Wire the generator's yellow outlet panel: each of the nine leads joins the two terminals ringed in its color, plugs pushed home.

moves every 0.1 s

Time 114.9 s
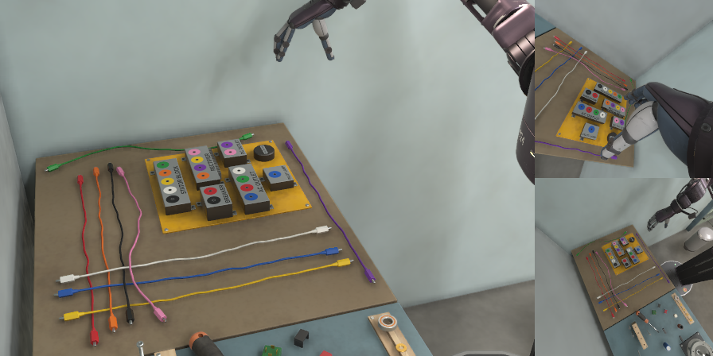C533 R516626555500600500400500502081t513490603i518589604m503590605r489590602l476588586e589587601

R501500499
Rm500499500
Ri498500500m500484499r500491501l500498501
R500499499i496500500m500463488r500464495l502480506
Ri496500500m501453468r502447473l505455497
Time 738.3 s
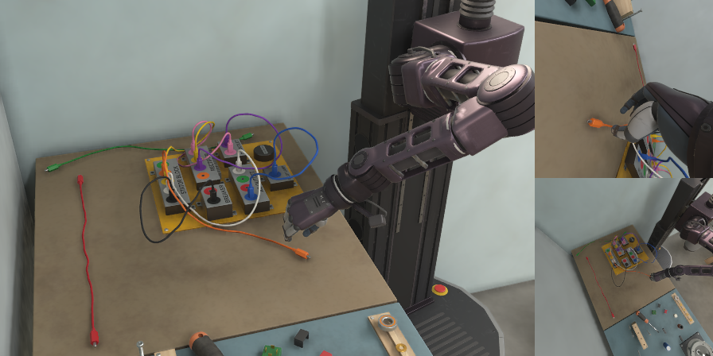C533 R511693499477588541409496458013t512521604i513558605m505537562r492534555l482533550e591612477

R500476501
R501464501
R501453501
R501448502
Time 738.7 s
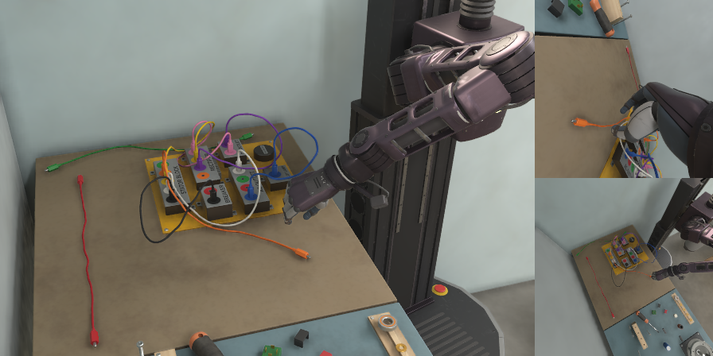C533 R511680499477588541409497458013t512521604i513558605m505537562r492534555l482533550e591598484

R500446502
R500446501
R500450501
R501456501500500501500
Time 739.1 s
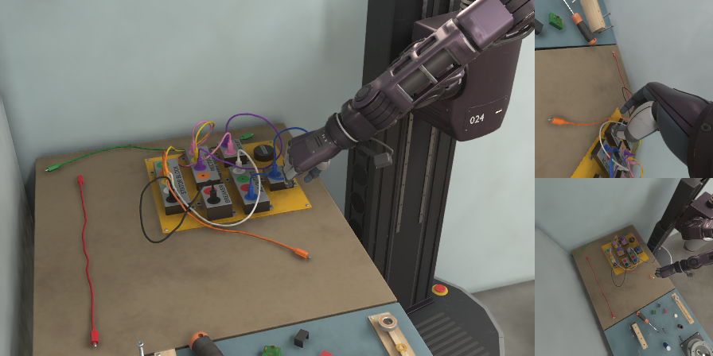C533 R511662499477588541409497458013t512521604i513558605m505537562r492534555l482533550e592578501

R501468501
R501480500
R501491500500500500500
hold
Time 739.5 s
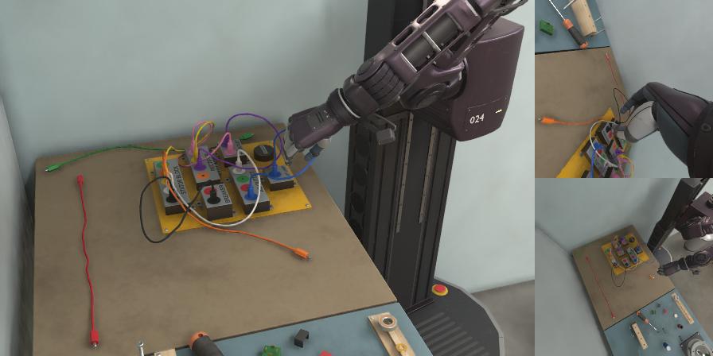C533 R511651499477588541409496458013t512521604i513558605m505537562r492534555l482533550e592572511

hold
hold
B502499496
B508497487
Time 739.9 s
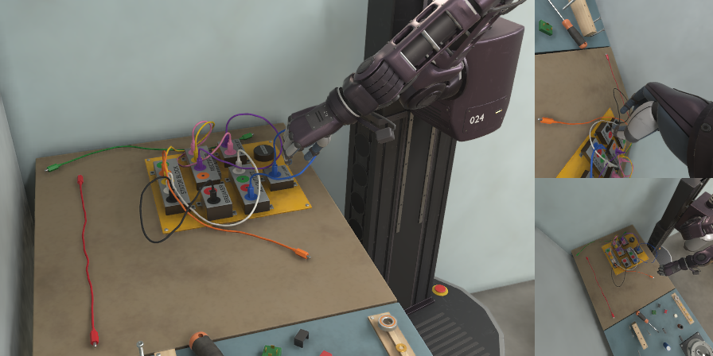C533 R510650499477588541409496458013t512521604i513558605m505537562r492534555l482533550e592572511

B517494472
B526491458
B534488445
B540486435
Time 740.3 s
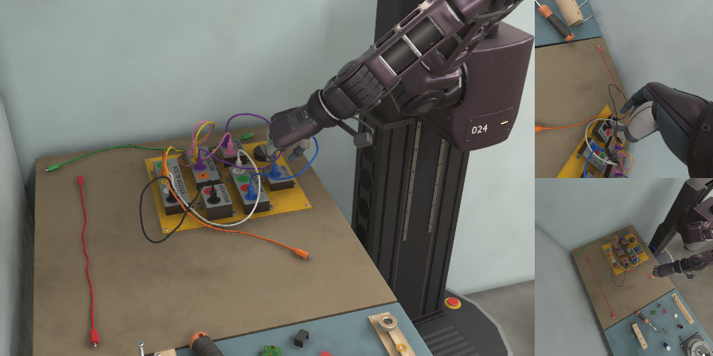C533 R502650499483588544404496471013t512521604i513558605m505537562r492534555l482533550e585572501

B543484429
B545483425
B545483425
B543484429
